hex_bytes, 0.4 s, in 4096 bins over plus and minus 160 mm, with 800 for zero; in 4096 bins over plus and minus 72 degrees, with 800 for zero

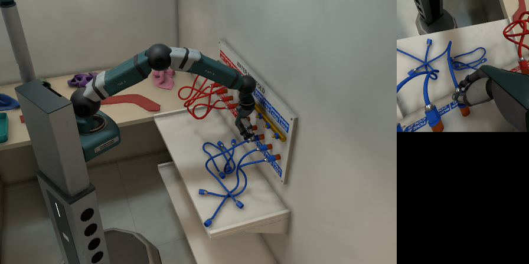R 219 1037 1371, 50 76 -42, -51 65 57, 13, tips 22 38 125, 24 69 129, 3 64 129. Base. Camera 2046, 0 59 81, 100 0 0

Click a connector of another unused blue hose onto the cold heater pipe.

7F67CF7F6800800800FE7800800800800800800800800800800800800
